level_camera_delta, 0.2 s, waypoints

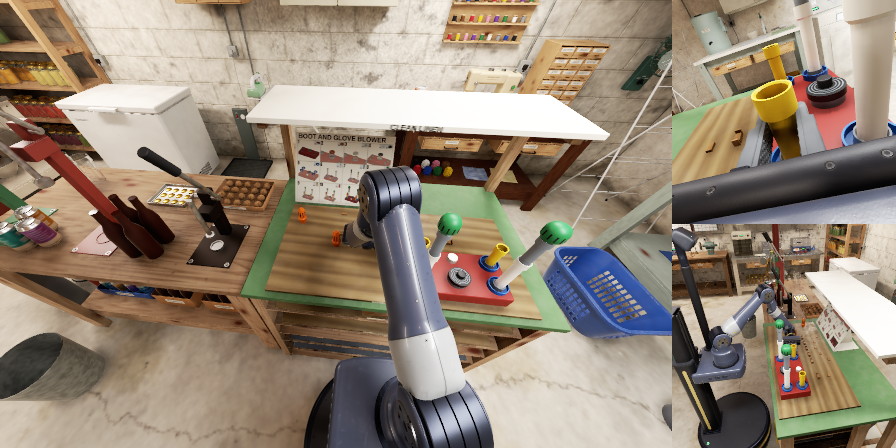R 277 583 434, 98 9 -17, -17 0 -99, 25. Base. Camera 702, 0 73 68, 100 0 0

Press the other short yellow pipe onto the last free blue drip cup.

R500496501501500501476 B500500500
